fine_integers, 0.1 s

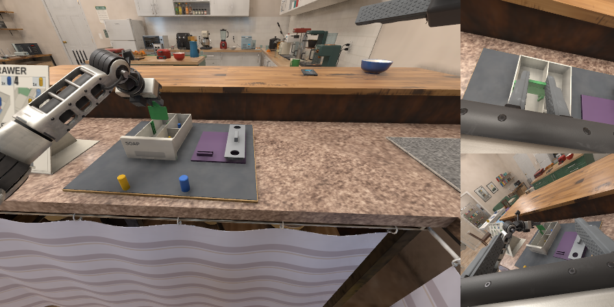R 428 -59 383, 64 76 -12, 68 -64 -36, 110. L 659 404 141, 76 10 -64, 13 -99 0, 25. Camera 126 20 343, 80 18 -57, 22 -98 0
42791,-5857,38273,-18497,-4704,-13766,11000,65929,40361,14148,-27940,-1834,-13083,2483

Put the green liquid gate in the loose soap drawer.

42770,-5863,38284,-18491,-4710,-13763,11000,66208,40932,13846,-27907,-1850,-13092,37
